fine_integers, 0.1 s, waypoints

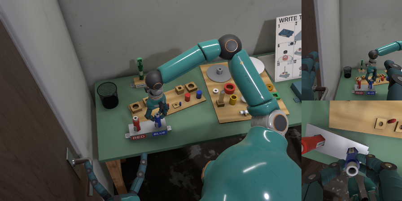R 484 -59 116, 0 -1 -100, -26 -96 0, 19, tips 0 -19 145, 12 16 146, -12 17 147. L 317 295 429, 77 -63 11, -63 -78 -3, 126, tips 0 75 145, 12 -74 147, -12 -74 147. Base. Camera 11 456 1068, 45 -46 -77, -76 -65 -6
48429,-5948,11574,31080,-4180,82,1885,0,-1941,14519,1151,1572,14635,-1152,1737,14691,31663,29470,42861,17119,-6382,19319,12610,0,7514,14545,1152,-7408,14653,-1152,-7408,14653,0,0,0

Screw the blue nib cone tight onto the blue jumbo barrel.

48406,-5892,11636,31147,-4351,143,497,0,-372,13913,1151,422,14230,-1152,265,14133,31723,29476,42868,17235,-6397,19255,12610,0,7515,14544,1152,-7410,14652,-1151,-7410,14652,-12,-36,-2
